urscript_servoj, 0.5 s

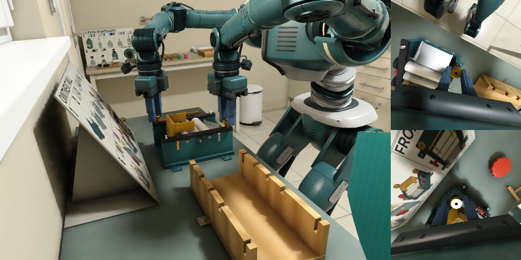R joints 97 15 -102 81 -82 81 -80, 495 -27 106, 0 0 -100, -56 -83 0, 34. L joints 108 32 -111 128 -85 72 -75, 323 94 105, 0 0 -100, -23 97 0, 23. Torso joints 301. Base. Camera 614 769 384, -26 -88 -38, -95 31 -6
servoj([1.6901, 0.2561, -1.7784, 1.4198, -1.4271, 1.4178, -1.4034]) # right
rq_move(177) # right
servoj([1.8902, 0.5653, -1.9408, 2.2327, -1.4755, 1.2581, -1.3071]) # left
rq_move(201) # left
set_torso([0.301])
set_base([0.000, 0.000, 0.0000])

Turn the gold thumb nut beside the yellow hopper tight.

servoj([1.6637, 0.2625, -1.7440, 1.4225, -1.4614, 1.4397, -2.5214]) # right
servoj([1.8577, 0.5807, -1.9011, 2.2339, -1.4831, 1.2913, -2.4158]) # left
rq_move(254) # left
set_torso([0.302])
